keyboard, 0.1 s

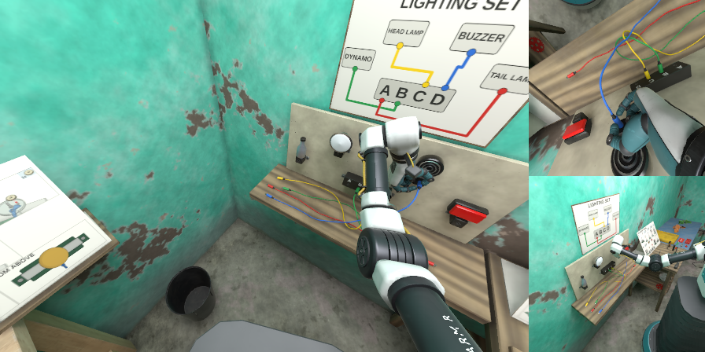R 477 445 421, 90 42 -13, -39 89 21, 9, tips 19 29 107, 18 62 108, 7 44 64, -10 43 57, -22 41 52. Base. Head 13 41. Camera 648, -1 68 73, 100 1 0

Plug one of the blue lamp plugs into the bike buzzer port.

> z2 thumb 0 3 0 index 0 -1 1 middle 0 0 1 ring 0 -2 4 little -1 0 2
